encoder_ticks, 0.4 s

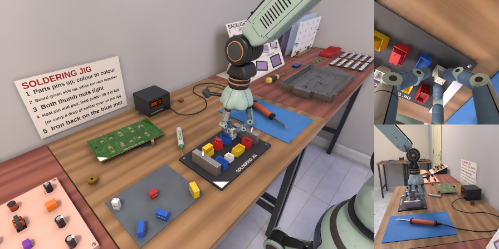R joints 6 3 125 3 40 87, 352 -33 866, 2 1 -100, -8 -100 -1, 22, tips 0 -20 146, 15 11 145, -14 11 144. Torso joints 153. Base. Camera 81 491 1269, 55 -62 -56, -76 -65 -2
2113,2082,3465,2078,2502,3036,22,0,-20,146,15,11,145,-14,11,144,153,0,0,2048

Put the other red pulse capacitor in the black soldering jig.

2113,2073,3461,2077,2515,3037,24,0,-21,146,18,10,146,-17,10,146,153,0,0,2048
